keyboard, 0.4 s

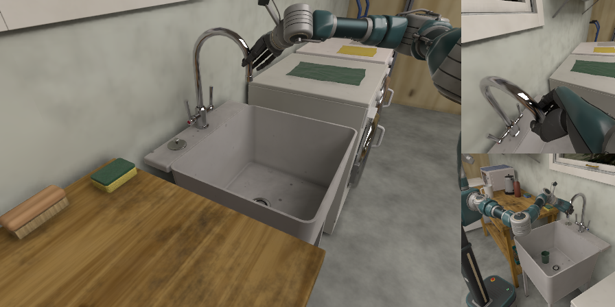R 42 251 866, -69 70 17, 24 0 97, 11, tips 15 34 124, 21 57 125, 4 62 127, -13 64 121, -28 56 109. Camera 812, -1 57 82, 100 2 0

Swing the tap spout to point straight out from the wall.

> a13 s25 e3 x11 thumb 1 5 -1 index 0 -2 -1
